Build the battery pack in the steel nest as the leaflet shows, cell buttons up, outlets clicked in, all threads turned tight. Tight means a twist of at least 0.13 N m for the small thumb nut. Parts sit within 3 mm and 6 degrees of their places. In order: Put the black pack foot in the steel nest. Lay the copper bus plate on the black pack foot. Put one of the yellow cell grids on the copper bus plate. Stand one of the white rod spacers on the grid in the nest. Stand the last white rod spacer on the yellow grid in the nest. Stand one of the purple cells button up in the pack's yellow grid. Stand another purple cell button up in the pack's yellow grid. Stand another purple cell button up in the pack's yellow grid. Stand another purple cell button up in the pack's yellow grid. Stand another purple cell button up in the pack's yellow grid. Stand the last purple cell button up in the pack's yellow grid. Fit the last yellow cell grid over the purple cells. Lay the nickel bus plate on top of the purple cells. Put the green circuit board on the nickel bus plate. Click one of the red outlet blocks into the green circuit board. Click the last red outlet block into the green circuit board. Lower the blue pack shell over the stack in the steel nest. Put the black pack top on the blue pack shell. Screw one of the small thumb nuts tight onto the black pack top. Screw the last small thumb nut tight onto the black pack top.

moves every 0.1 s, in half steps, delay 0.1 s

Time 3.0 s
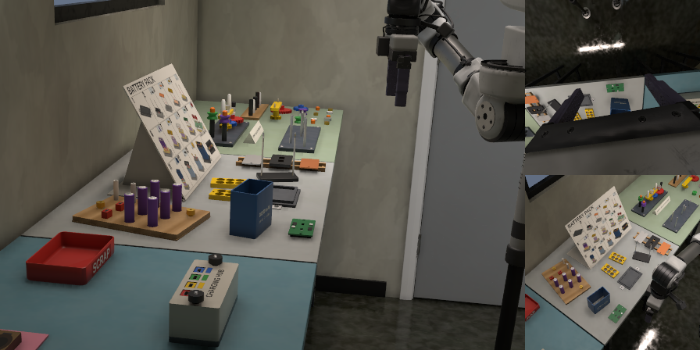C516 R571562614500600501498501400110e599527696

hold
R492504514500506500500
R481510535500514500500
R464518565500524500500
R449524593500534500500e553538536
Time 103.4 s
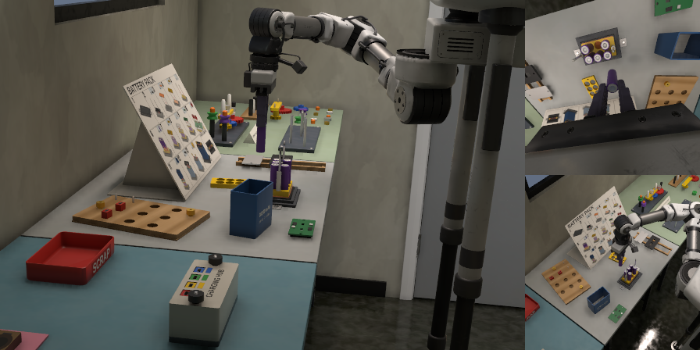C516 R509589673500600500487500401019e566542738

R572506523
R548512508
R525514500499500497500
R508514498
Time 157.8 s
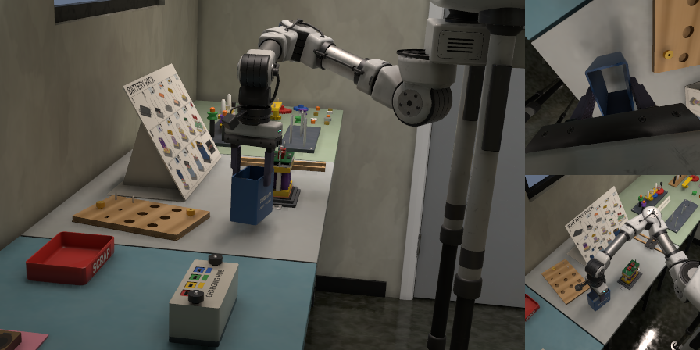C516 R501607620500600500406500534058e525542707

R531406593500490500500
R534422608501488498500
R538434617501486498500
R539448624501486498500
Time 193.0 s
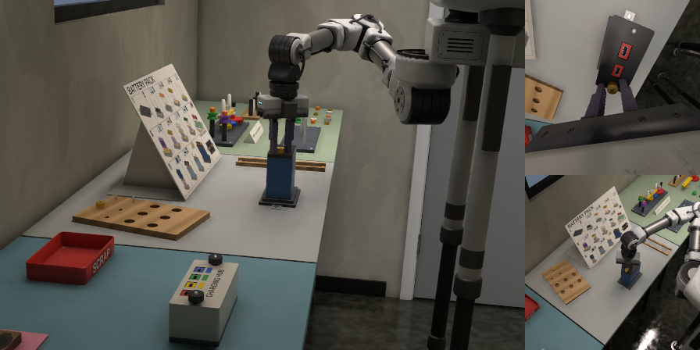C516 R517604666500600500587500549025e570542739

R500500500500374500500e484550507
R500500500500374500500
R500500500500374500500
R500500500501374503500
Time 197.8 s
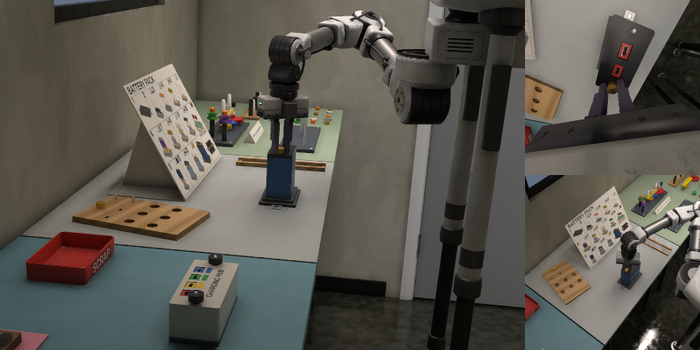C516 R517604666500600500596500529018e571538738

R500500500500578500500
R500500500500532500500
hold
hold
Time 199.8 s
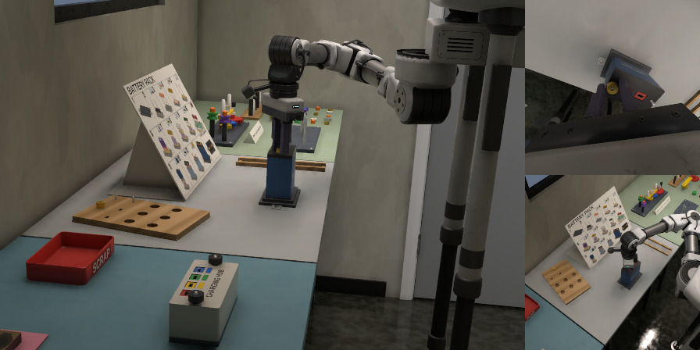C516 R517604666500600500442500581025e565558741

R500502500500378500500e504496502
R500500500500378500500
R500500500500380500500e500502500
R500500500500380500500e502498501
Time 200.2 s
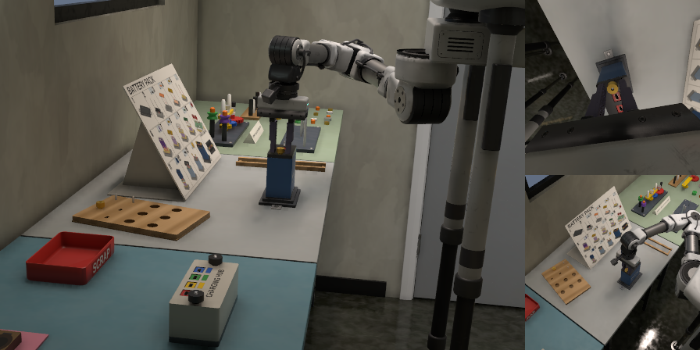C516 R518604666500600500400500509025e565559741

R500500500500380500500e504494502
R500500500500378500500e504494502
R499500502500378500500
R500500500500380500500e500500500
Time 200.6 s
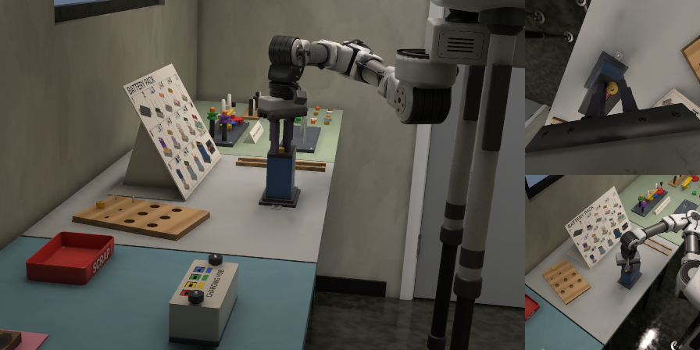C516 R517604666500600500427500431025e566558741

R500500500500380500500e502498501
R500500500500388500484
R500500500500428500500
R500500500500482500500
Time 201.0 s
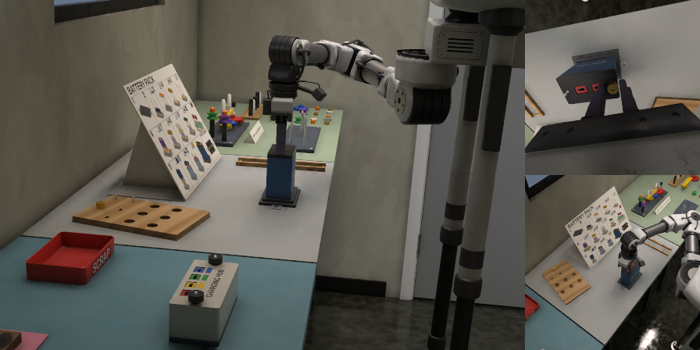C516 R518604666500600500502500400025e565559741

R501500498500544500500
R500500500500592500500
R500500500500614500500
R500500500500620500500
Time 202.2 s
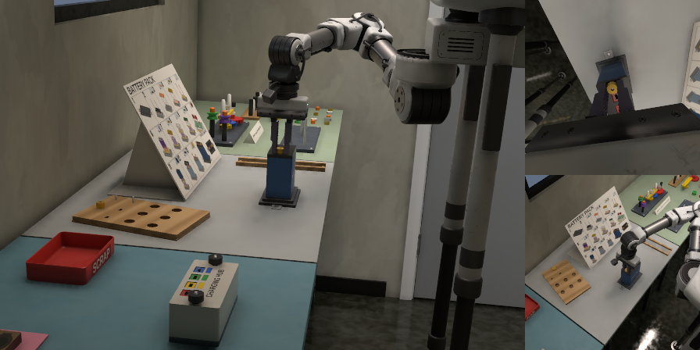C516 R517604666500600500404500529017e571539739

R498500499498620499500e497504501
R498500499498620499500e500498500
R498500499500620500500e495512504
R500500500500620500500
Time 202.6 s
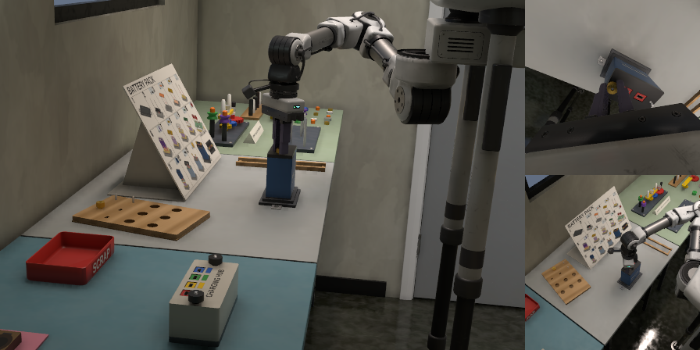C516 R517604666500600500458500591017e571539738

R500500500500622500500e500502500
R500500500500622500500e501496498
R500500500500622500500e497506501
R500500500500614500500e500500500
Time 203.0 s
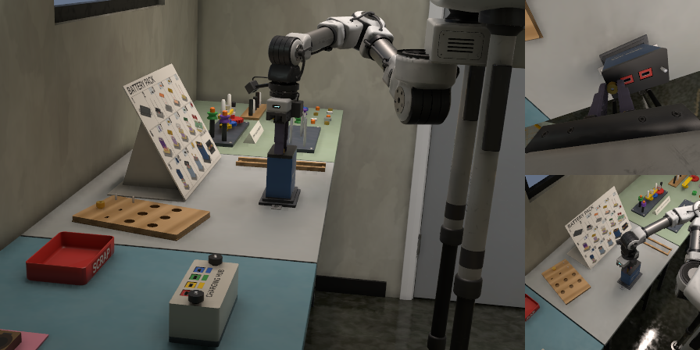C516 R517604666500600500539500592018e571539738

R500500500500574500500
R500500500500530500500
hold
hold
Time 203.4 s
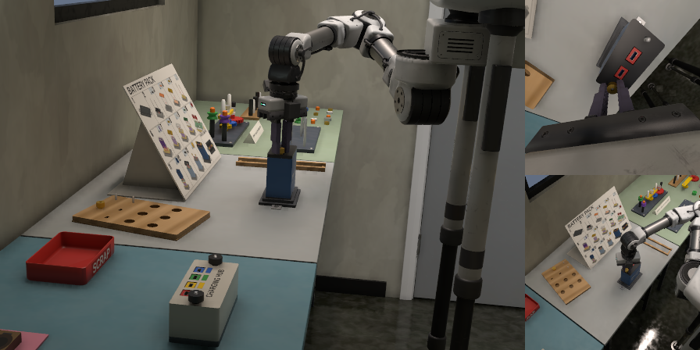C516 R517604666500600501580500559017e571538738

R500500500500522500500
R500500500500538500500e497504501
R500500500500540500500e493524508
R500500500498530499500
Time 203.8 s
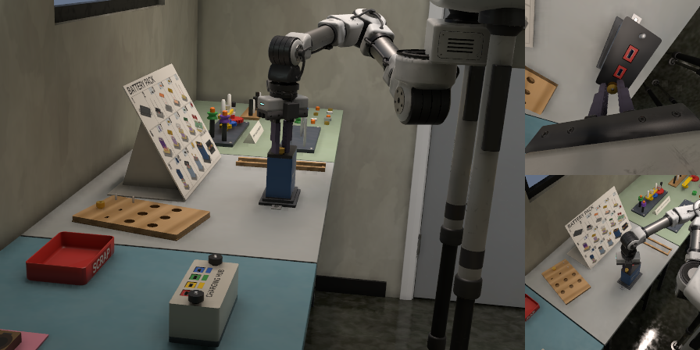C516 R518604666500600501587500549018e571538738

R500500500498518499500
R500500500500508500500
hold
hold
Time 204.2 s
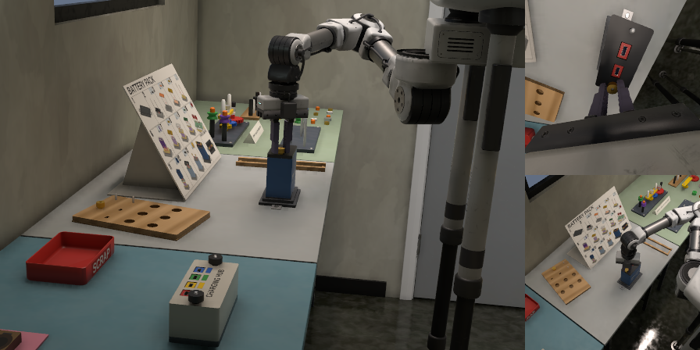C516 R518604666500600500593500536018e571540739

R500500500500500500510
hold
hold
hold
hold
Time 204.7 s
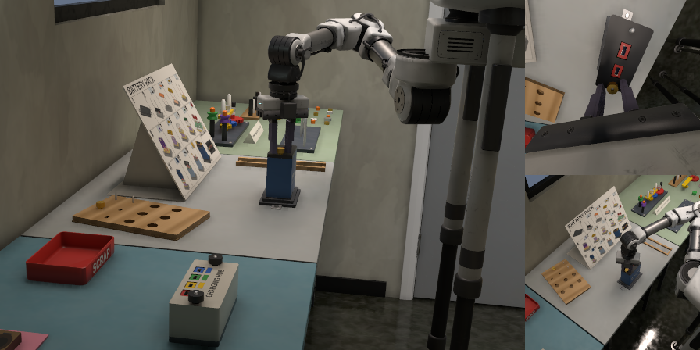C516 R517604666500600500593500536028e571540739

hold
R496478498500498500500
R487458495500494500500
R450462484500472500500
R410482473500448500500e410518473
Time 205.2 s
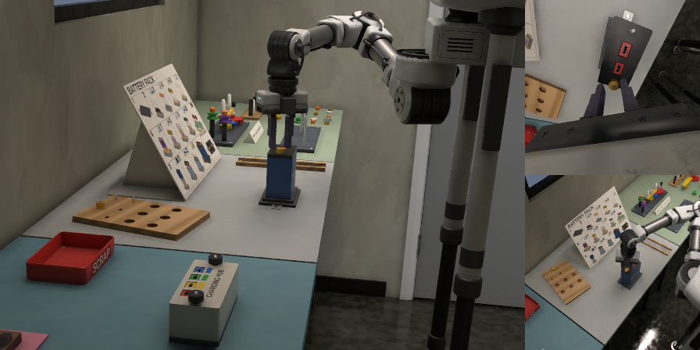C516 R516600666500600500593500537028e570538738

R383502463500434500500
R377514462500430500504
R377520462499428502500
R377524462499428502500
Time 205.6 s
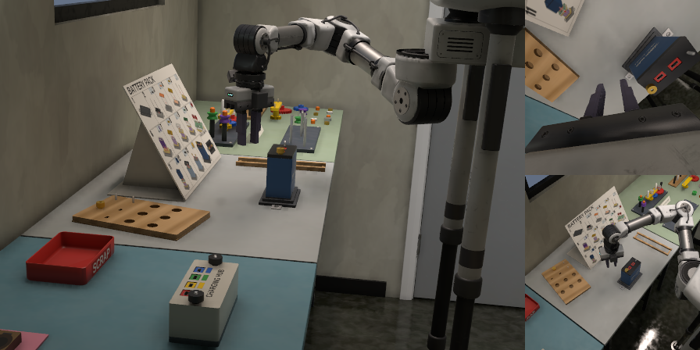C516 R495599659501600500570499572028e550543731

R377528462501430503500
R377532462501430503500
R379534463501430503500
R379534463499430502500
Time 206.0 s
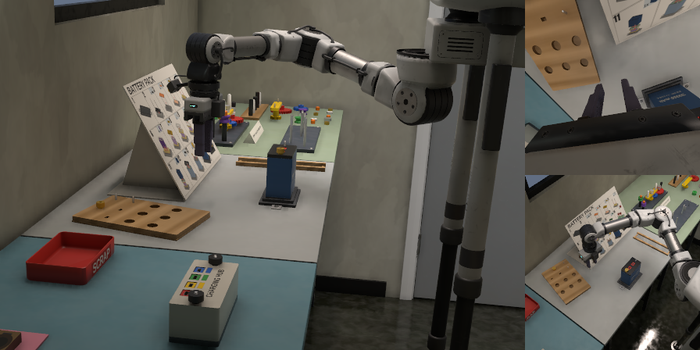C516 R470604652501600500527500596032e531550718

R379536463499432502500
R379536463498432504500
R381540464500432504500
R382542465500432504500
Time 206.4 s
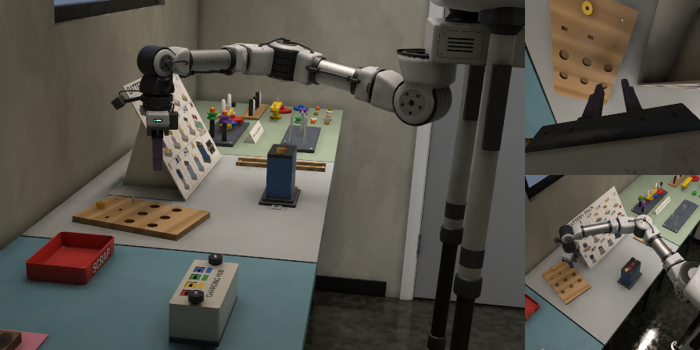C516 R446612644502600500478501598032e516556700

R397540468501442503500
R415536476501452503500
R439528482501464503500
R457522490501476503500
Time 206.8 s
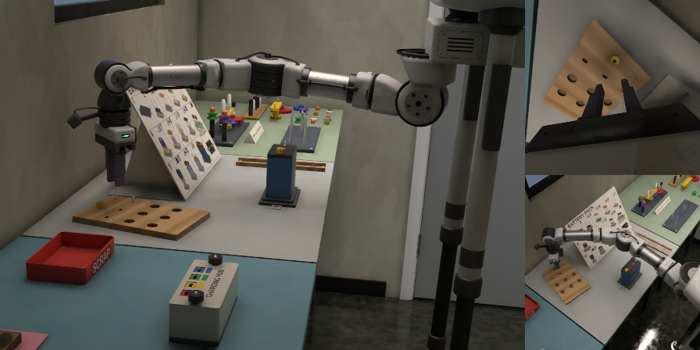C516 R425619637501600500441501580032e506562675

R473518494501486503500
R485514498499492502500
R494508499
hold
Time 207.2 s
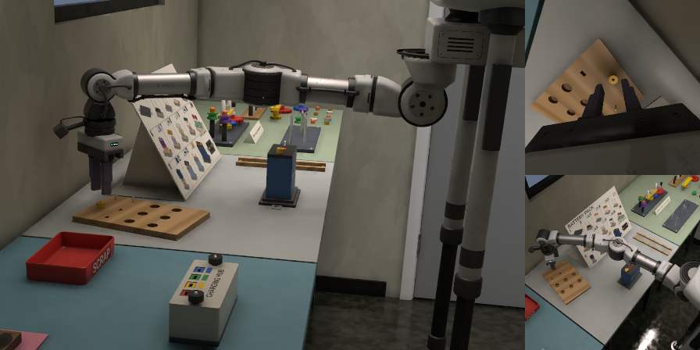C516 R419623636501600500431500572032e505565664

hold
hold
hold
R500516500
R500532500
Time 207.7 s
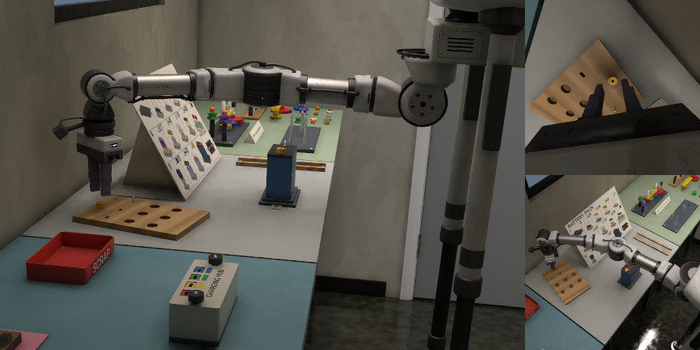C516 R419624636500600500431500572032e505565664

R500540500
R498534499
R501520498
R501508498
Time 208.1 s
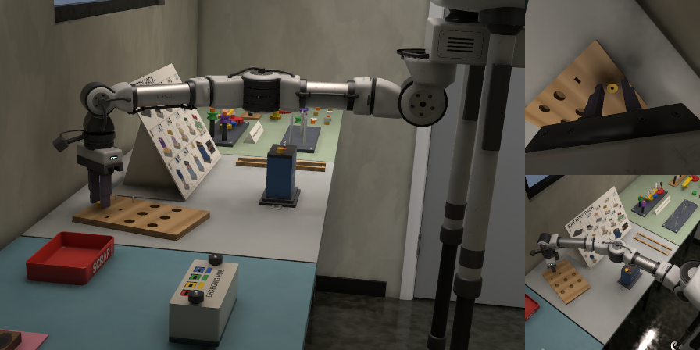C516 R419631636500600500431501572032e504569663

hold
R500500500500500500477
hold
hold
hold
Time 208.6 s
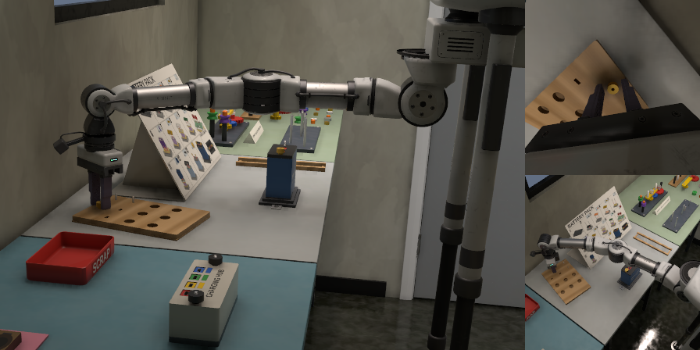C516 R419631636500600500431500572032e505569664

hold
hold
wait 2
R505478503502496501500
R516458509502486501500
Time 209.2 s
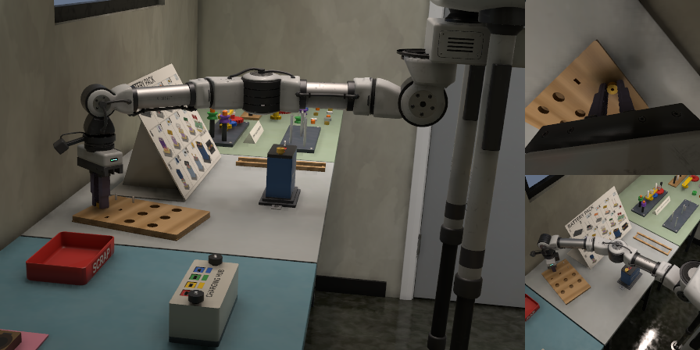C516 R419631636500600500431500572018e505569664

R542446523500466500500
R568446535498446499500
R589448547498430499500
R602450552500420500500
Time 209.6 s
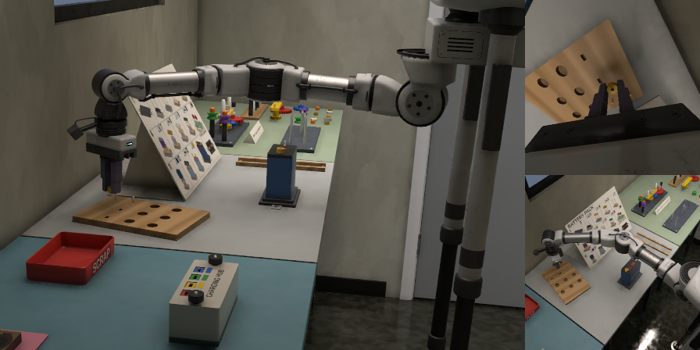C516 R427622640500600500417499555018e507563680

R609454555500414500500
R609454555501412498500
R611458556499412497500e570488600
R611460556501410498500e574496593
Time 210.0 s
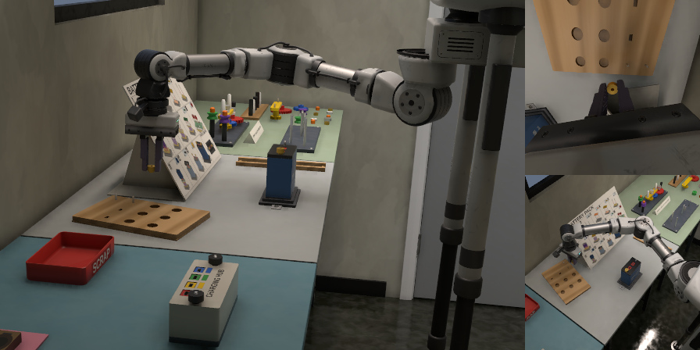C516 R448612650499600500400499500018e519558706

R611464559501410498500e580496587
R611464559501410498500
R612464557501410498500
R612466557501410498500
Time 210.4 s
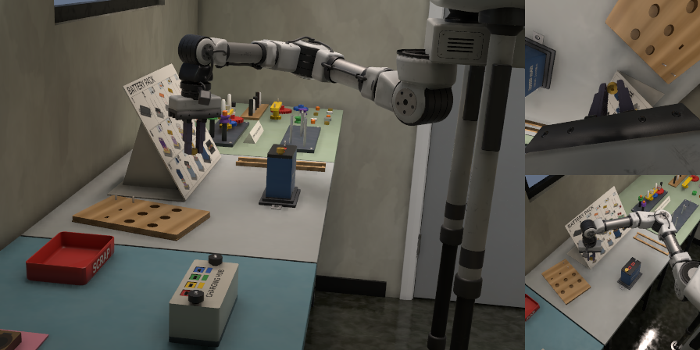C516 R470605662499600500419499441018e536556724

R612468557501408498500e601480560
R612470557501408498500e609476555
R612470557501408498500e620466548
R612474557499410497500e621486542
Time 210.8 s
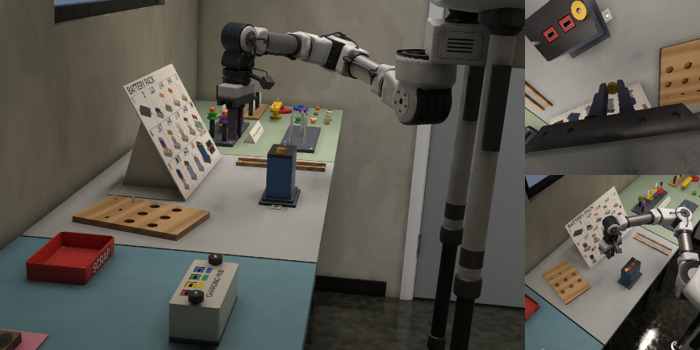C516 R493598674499600500471500404018e556553737

R601480553499418497500e608508532
R585486545501430498500
R562496532501448498500
R543504521500464500500
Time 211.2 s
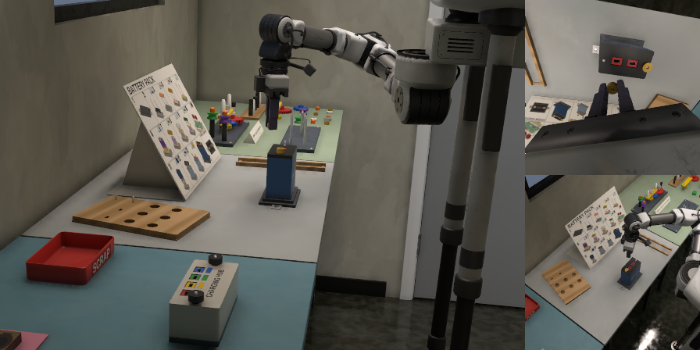C516 R514594684500600500527500404018e579554744

R523512513498480499500
R508514507
R500510500501498498500
R498504499
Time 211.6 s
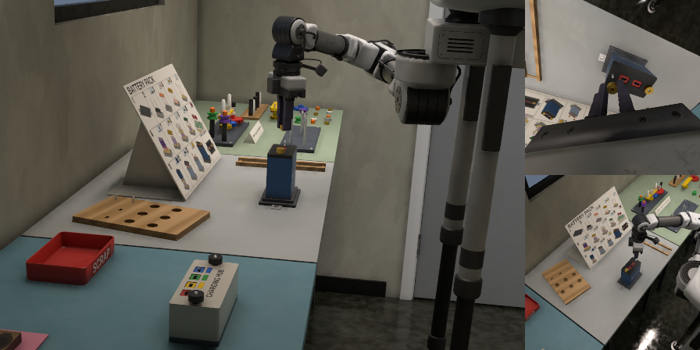C516 R520595687500600499543500410018e585559746

hold
hold
hold
R504512500
R509522500
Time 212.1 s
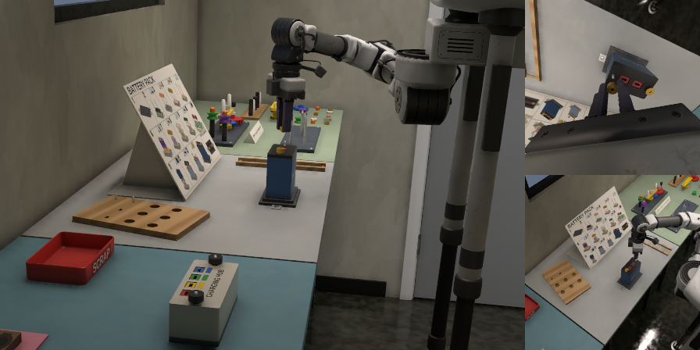C516 R520596687500600500544500410018e585559746

R507526499
R502522501
R500520500
R500516500
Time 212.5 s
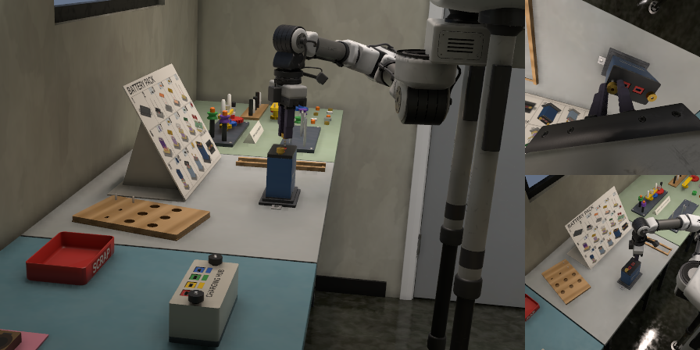C516 R521600687500600500543500410018e586561746

R500510500
hold
hold
hold
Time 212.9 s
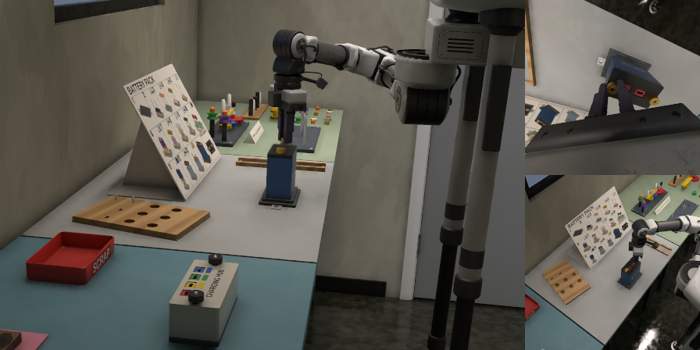C516 R521603687500600500544500410018e586563746

R500504500
R500510500500508500500
R500508500500548500500
R498506499500594500500
R498506499500620500500
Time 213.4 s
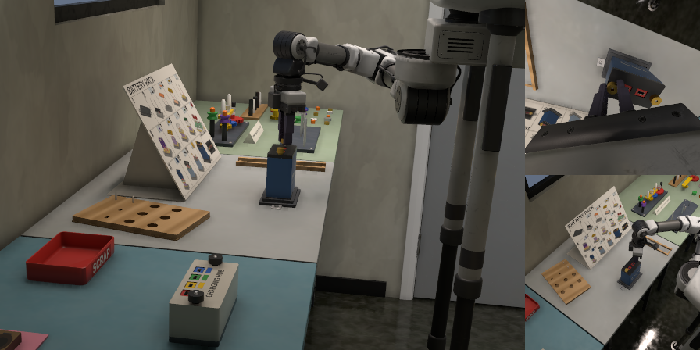C516 R521604687500600500532500405018e587562746

R498504499500626500500
R498504499500626500500
R498504499500626500500
R498504499500626500500
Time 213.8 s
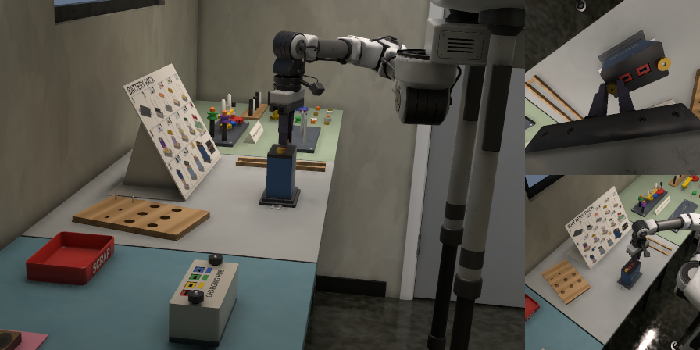C516 R521604687500600500450501414018e589554745

R498504499500626500500
R498504499500624500500
R498504499499624502500
R496504498499626502500e510446485
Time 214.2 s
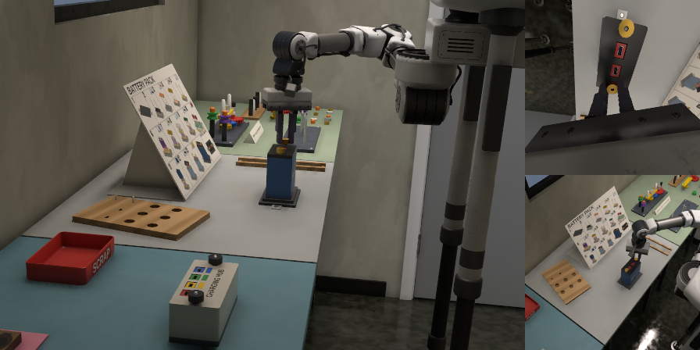C516 R521604687500600500401500484018e591546744

R496504498500626500500e504470493
R498504499500626500500e502486496
R498504499499626502500e502504501
R498504499499626502500e501498498
